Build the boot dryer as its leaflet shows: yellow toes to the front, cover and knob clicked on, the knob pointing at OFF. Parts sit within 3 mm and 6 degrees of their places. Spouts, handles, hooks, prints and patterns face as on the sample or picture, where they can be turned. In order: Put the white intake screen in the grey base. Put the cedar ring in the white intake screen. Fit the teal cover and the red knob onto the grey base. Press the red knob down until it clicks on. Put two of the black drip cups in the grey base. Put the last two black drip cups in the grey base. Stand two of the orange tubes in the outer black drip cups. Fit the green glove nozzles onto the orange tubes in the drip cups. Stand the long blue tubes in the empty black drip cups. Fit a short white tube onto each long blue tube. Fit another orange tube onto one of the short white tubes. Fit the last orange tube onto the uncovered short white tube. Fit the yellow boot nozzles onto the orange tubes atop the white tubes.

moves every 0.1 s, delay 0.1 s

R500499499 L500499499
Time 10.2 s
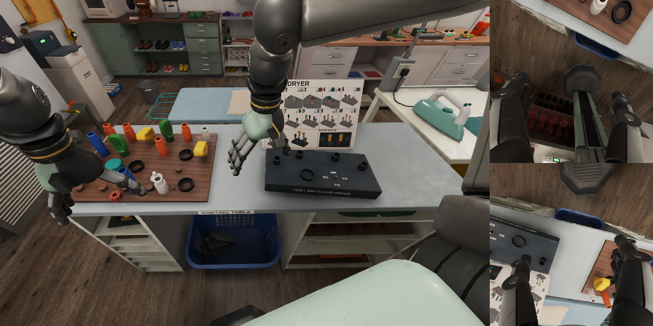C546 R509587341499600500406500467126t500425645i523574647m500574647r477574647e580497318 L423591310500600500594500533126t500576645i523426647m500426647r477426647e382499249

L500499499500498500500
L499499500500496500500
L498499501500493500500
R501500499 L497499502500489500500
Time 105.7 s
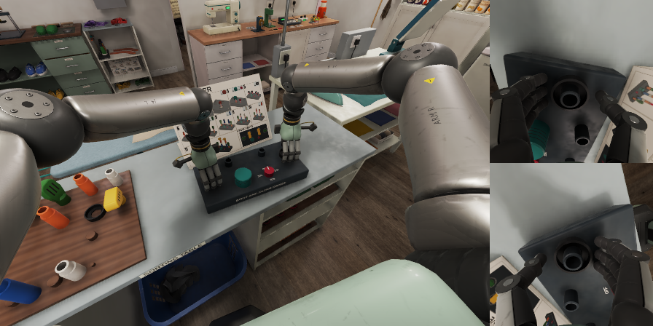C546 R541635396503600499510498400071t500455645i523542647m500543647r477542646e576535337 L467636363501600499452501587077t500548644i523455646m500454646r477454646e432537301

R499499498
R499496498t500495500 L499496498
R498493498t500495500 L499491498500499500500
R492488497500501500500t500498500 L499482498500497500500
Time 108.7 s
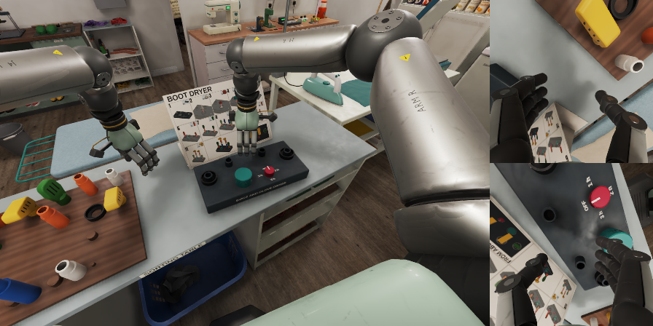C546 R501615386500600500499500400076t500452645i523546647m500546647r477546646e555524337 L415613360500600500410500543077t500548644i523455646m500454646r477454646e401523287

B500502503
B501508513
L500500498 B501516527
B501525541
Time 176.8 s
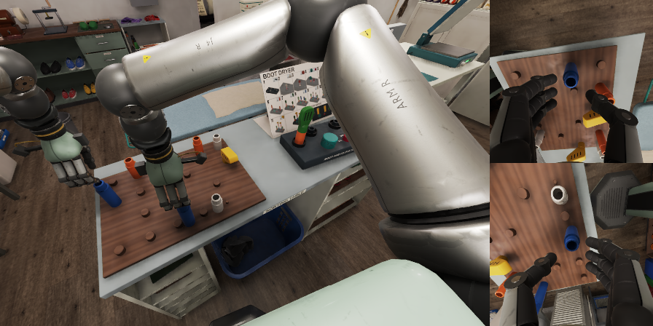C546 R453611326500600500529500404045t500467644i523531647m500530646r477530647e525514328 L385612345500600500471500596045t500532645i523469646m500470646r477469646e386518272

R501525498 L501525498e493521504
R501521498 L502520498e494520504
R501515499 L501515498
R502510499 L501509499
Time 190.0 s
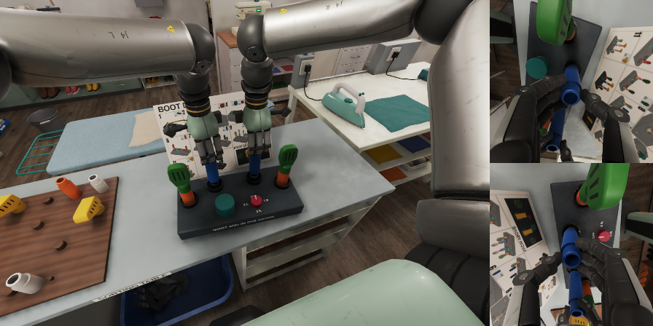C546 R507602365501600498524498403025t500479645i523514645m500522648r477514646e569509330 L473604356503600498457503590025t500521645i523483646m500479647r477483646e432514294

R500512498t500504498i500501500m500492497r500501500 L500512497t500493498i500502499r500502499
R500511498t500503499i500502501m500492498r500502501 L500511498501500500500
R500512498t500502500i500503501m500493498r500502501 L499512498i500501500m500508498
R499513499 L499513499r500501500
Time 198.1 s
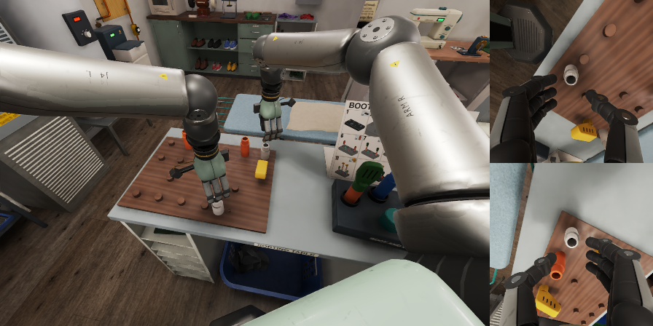C546 R520616403500600500533500406046t500467645i523531646m500531646r477531646e555526338 L477617337500600500458500591046t500532645i523469646m500469646r477470646e423515293

R500507497 L499508498
R500516497 L500516498
R501523498 L500523499
R500526498 L500526499
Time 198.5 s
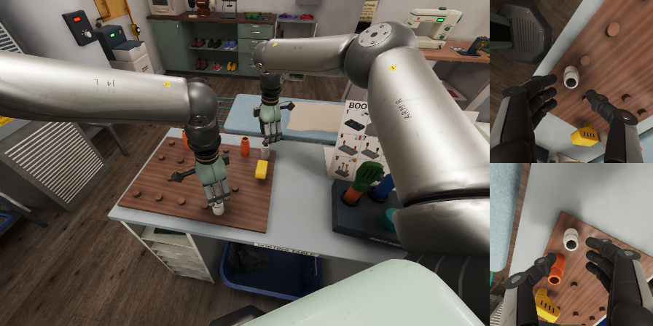C546 R520623403500600500534500406046t500467645i523531646m500531646r477531646e556529339 L477624337500600500458500591046t500532645i523469646m500469646r477470646e424519295

R500524498e499522505 L499525499
R500520498 L499521498
R500514498 L500515498
R500508498 L500509498
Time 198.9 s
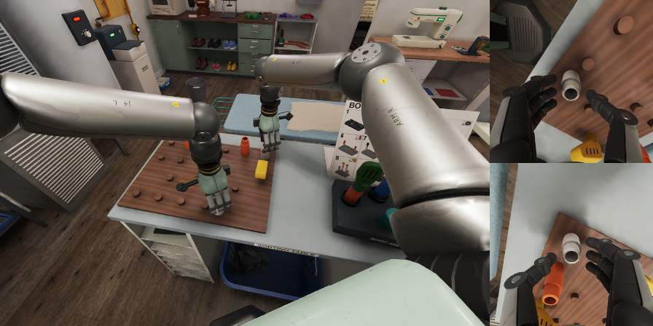C546 R520632403500600500533500406046t500467645i523531646m500531646r477531646e556536340 L477633337500600500458500591046t500532645i523469646m500469646r477470646e424525297

R500504497 L499504498
hold
L500500499
hold
hold
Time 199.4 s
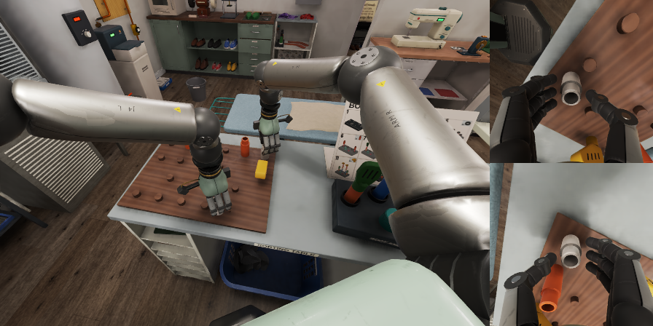C546 R521633403500600500533500406046t500467645i523531646m500531646r477531646e557537341 L477635337500600500458500591046t500532645i523469646m500469646r477470646e424526297

L499499498
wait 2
Rt500501500i500499500m500498500r500499500 Lt500499500i500501500m500501500r500501500
Rt500505500i500495500m500495500r500495500 Lt500495500i500505500m500505500r500505500
Rt500508500i500492500m500492500r500492500 L499500499t500492500i500508500m500508500r500508500
Rt500511500i500490500m500490500r500489500 Lt500489500i500511500m500511500r500511500
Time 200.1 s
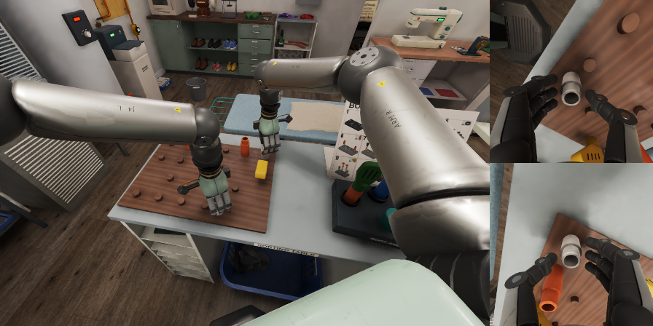C546 R520633403500600500533500406039t500470645i523527646m500527646r477527646e557537341 L477635337500600500458500591038t500529645i523473646m500473646r477473646e424526297

Rt500502500i500500501m500499500r500499500 Lt500498500i500501500m500501500r500501500
Rt500506499i500498500m500497500r500498500 Lt500494498i500502499m500503499r500503499
Rt500501500i500498500m500498500r500499500 Lt500498500i500501500m500502500r500502500
Rt500504500i500495500m500495500r500496500 Lt500496500i500504500m500504500r500504500
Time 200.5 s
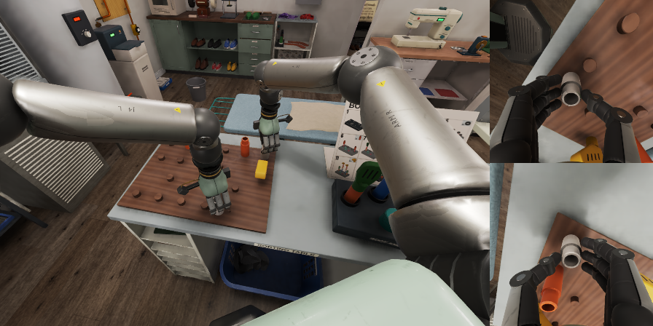C546 R520633403500600500533500406029t500476644i523524647m500523647r477523646e557537341 L477635337500600500458500591028t500523644i523477646m500477646r477478646e424526297

Rt500501500i500499500m500499500r500499500 Lt500502501m500499501
Rt500506498i500498499m500497499r500498499 Lt500499500i500499500m500501500r500499500
Rt500510496i500497498m500495498r500497498 Lt500494498i500501499m500503499r500501499
R499499499t500511496i500495498m500494498r500496499 Lt500488496i500504499m500507498r500505499
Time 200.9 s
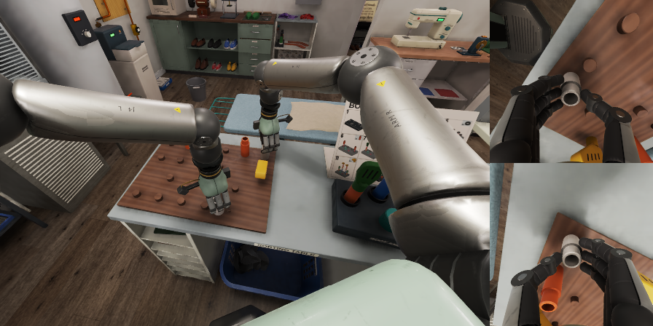C546 R521633403500600500533500406025t500479644i523519646m500522647r477519645e557537341 L477635337500600500458500591027t500522645i523479646m500477647r477480646e424526297

Rt500510497i500495499m500492498r500496499 Lt500487496i500506499m500508498r500506499
Rt500508498i500497500m500490497 Lt500490497m500509498r500505499
Ri500498500m500488497r500497500 Lm500511497r500503499
Li500502500m500513497r500503500
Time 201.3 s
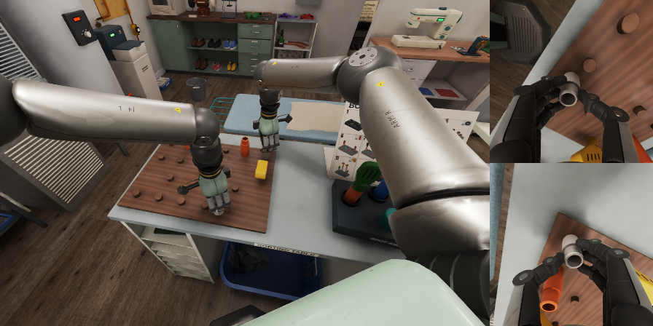C546 R520633403500600500533500406024t500482643i523515645m500523647r477516645e556537341 L477635337500600500458500591024t500518643i523485645m500476647r477486645e424526297

R500499498t500508498i500499500m500487497 Lt500492498r500502500
Ri500498500r500499500
hold
Lt500493498m500510497
R500499498 L500499498t500496499i500499501m500509498r500499501
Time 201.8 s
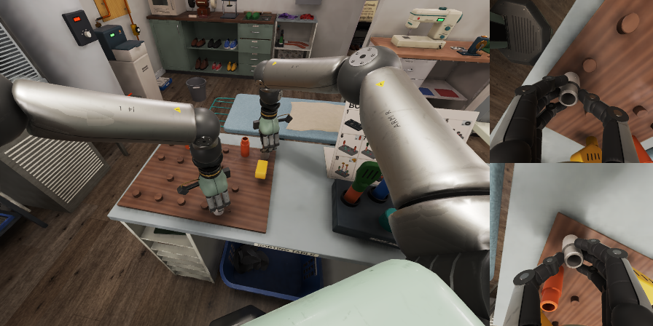C546 R520633403500600500533500406024t500482644i523513645m500523647r477514645e556537341 L477635337500600500458500591024t500518644i523486645m500476647r477488645e424526297

R500496498 L500496498t500498500i500498501r500498501
R500491498t500507498 L499491498500499500500t500499500i500497501m500508499r500497501e501493498
R499482498t500506498i500501500 L498483496m500507498
R498474497t500505499m500489497 L496475494500498500500t500499499i500498500r500497500
R494468493m500490498 L492467489500497500500i500498500m500505498
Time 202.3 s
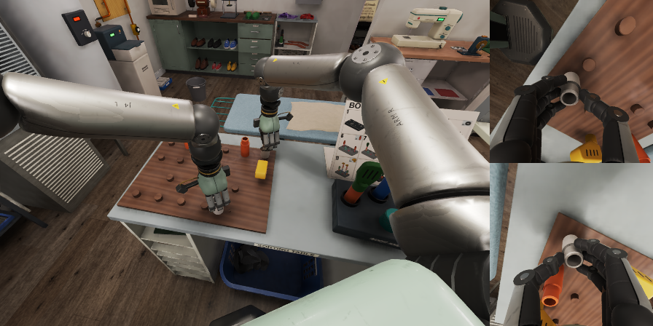C546 R520628403500600500533500406024t500481644i523513645m500523647r477514645e557533340 L477630336500600500457500590025t500520645i523483646m500477647r477485646e423521295

R489464489500501499500t500505499m500489497r500501501 L487461484500495500500
R481463483i500501501 L484457479500493500500t500496499i500499500m500506499r500501500
R474465477500501500500t500504499m500491498 L482456477500493500500t500492498i500502500m500508498r500502500
R470468473t500503499i500502501m500492498r500501500 L482459477500493500500t500488496i500505499m500510497r500505499e479476477
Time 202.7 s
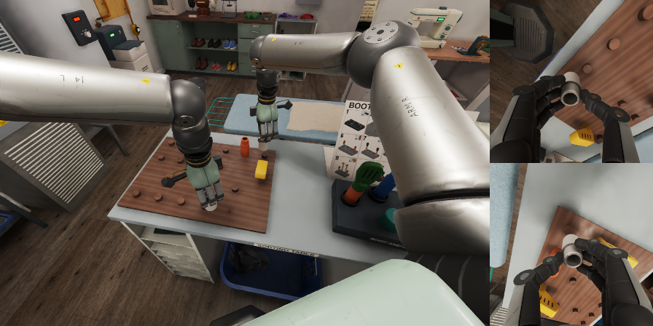C546 R514614398500600500533500405024t500480645i523514645m500523647r477515646e557524337 L471613329500600500450500586025t500521645i523482646m500478647r477484646e413511287

R468469471500501500500t500502499r500501500e488477492 L485465479500493500500t500488496m500511497e483479479
R466470470i500502500m500493498r500502500e484475490 L489474485500495500500t500491497i500503499m500510497r500502499
R466470469t500502499e481474488 L493483490500497500500t500495499i500499500m500509498r500499500
R466471470500501500500t500503499m500492497e480477488 L496492495t500497500m500508498r500498501
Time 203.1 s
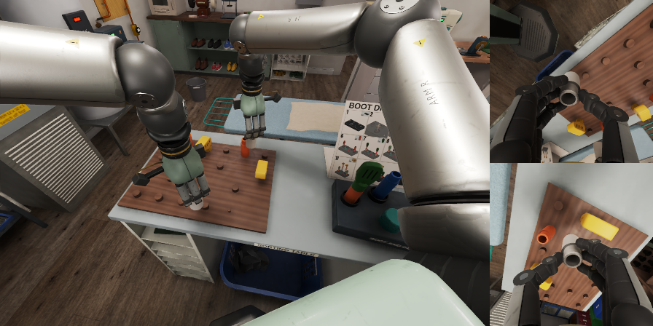C546 R501601386500600500531500405025t500479645i523516646m500522647r477516646e552513333 L466600322500600501443499582024t500518644i523486645m500477647r477488645e407504280

R467470471t500506499i500499500m500491498r500499500e479476486 Lt500498500i500497501r500497501
R470473472t500510497i500497499m500490497r500497499e479480487 L500499499t500499500m500507498
R474477476t500512496i500496499m500489497r500496499e481486489
R480482482t500510497m500490497e484489490 Li500498500r500498500
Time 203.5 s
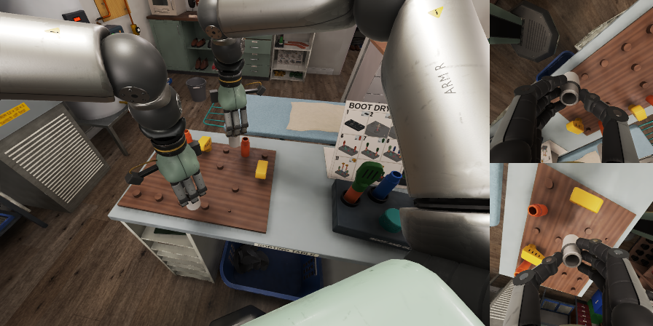C546 R487589374501600500531500405024t500480645i523515645m500522647r477515645e545504327 L465598321500600501442500582025t500520645i523484646m500477647r477485646e407503279

R488488488499501500500t500507498i500499500m500491497r500499500e487490491 Lt500498499m500505499
R494494494t500504499i500502501m500491498r500502501e492494494
Rt500502500i500503501m500492498 Lt500498499
Rt500501500r500503501 Lt500497499m500506498
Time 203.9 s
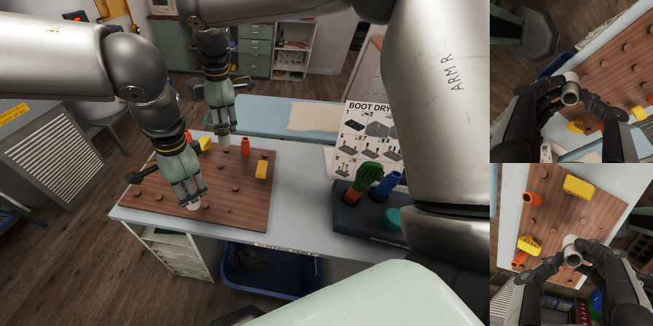C546 R482585370501600500530499405024t500481645i523514645m500523648r477514645e542501325 L465598322500600501442500582026t500521645i523482646m500477647r477484646e407503279

R501499499m500493498 Lt500495498i500501500m500507498r500501500
Ri500502500m500494498 Lt500493498i500502500m500508498r500502500
Rt500502499r500502500
R501499498m500495499 Lt500493498
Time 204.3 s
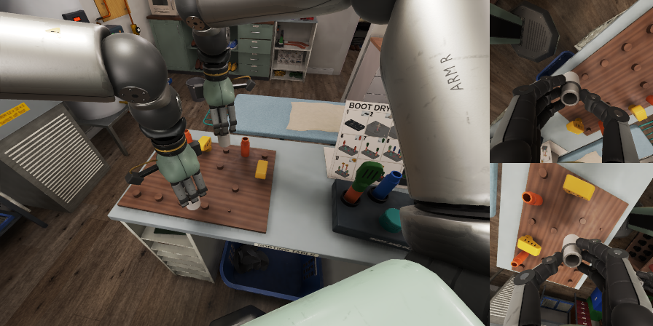C546 R482585370501600499530499405025t500479645i523517646m500522647r477516646e542501325 L465598321500600500442500582025t500520645i523483646m500478647r477484646e407503279

Rt500502499 L501499499t500495498m500507498
Rt500504498m500494498r500499500 Lt500497499i500499500m500506498
Rt500507498i500498500m500492498r500497500 Lt500498499r500499500
Rt500509497i500497499m500491497r500497499
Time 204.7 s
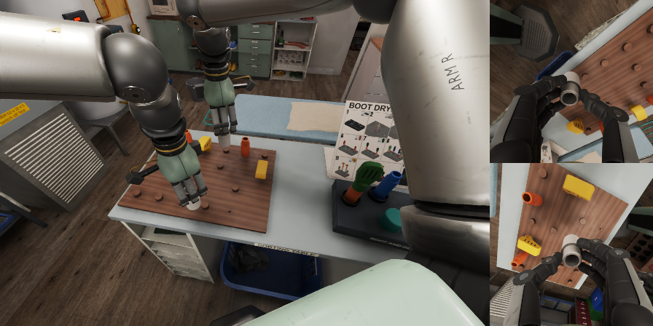C546 R482585370501600499530499405025t500479645i523517646m500522647r477517646e543501325 L465598322500600501442500582025t500520645i523484646m500477647r477485646e407503279

Rt500510497i500496499m500490497r500497499 Lt500498500m500505499
Rt500508498i500498500m500492498 Lt500496499m500507498 B500499497
Rt500506498r500499500 Lt500493498i500501500m500508498r500501500 B499494489
Rt500504499i500501501m500492498r500501501 B497488477
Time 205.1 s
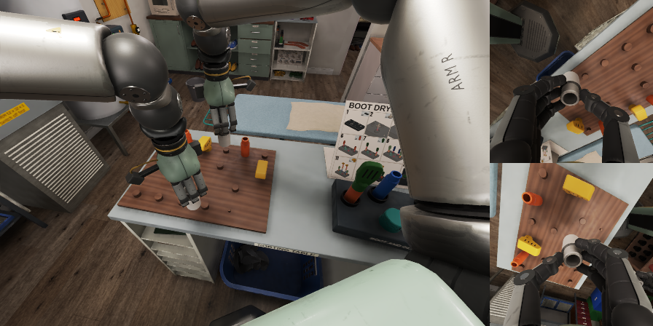C546 R483585370501600499530499405024t500481645i523514645m500523647r477514645e544501325 L466598322500600501442500582025t500521645i523483646m500478647r477484646e409503280

Rt500503499i500502500m500493498 Lt500494498m500507498 B496481464
Rt500502499i500502500r500502500 Lt500496499m500506499 B494475453
Rt500501499i500502500m500494498r500502500 Lt500497499i500499500r500499500 B493470443
R504499499500500501500t500501500i500502501 Lt500498499 B492466435
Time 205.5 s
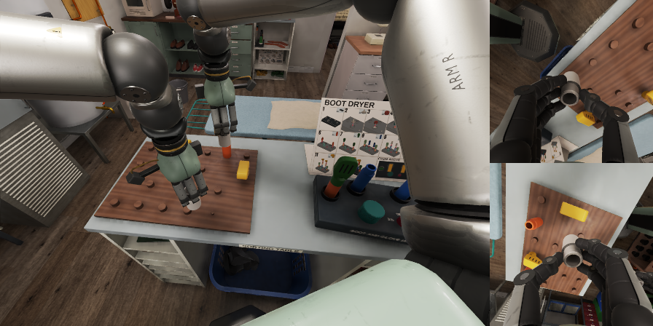C546 R483585370501600499530499405025t500480645i523516646m500522647r477516646e548501324 L466598322500600501442500582025t500520645i523484646m500477647r477485646e412503282

Rt500503499i500501500m500493498 Lm500506499 B491463429
Rt500507498i500499500m500492498r500499500 Lt500498500i500499501m500505499r500499501 B490461425
Rt500509497i500497499m500491498r500498499 Lt500497499i500499500m500506498r500499500 B489460423
Rt500509497 Lt500496499i500501500m500507498r500501500 B490461424
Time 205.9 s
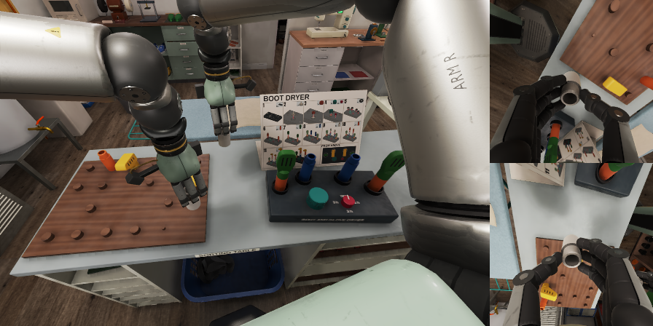C546 R483585370500600499530499405025t500479645i523516646m500522647r477516646e549500323 L466598321500600500442500582025t500521645i523482646m500478648r477484646e411503282

Li500500499m500506498r500500499 B490461425
R499499498t500506498m500492497 B490463429
Rt500505499i500501501m500492498r500500501 Lt500497499i500499500r500499500 B491467436
Rt500504499 Lt500495498i500500501m500506498r500500501 B493472444
